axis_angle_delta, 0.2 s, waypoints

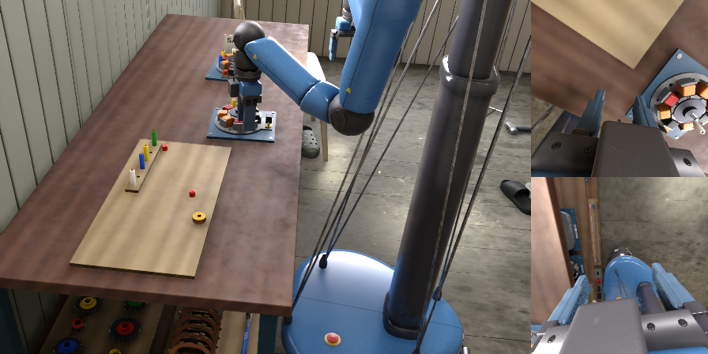R 178 -493 108, 0 0 -100, -94 -33 0, 94. L 393 26 97, 0 0 -100, 48 -87 0, 44. Base. Camera 110 1288 783, 14 -82 -55, -98 -21 5

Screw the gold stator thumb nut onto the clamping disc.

right position: 0.0 0.0 0.0
left position: 0.5 6.3 -0.5; rotation: 0.06 0.01 1.00 8.5
base: 0.0 0.0 0.0
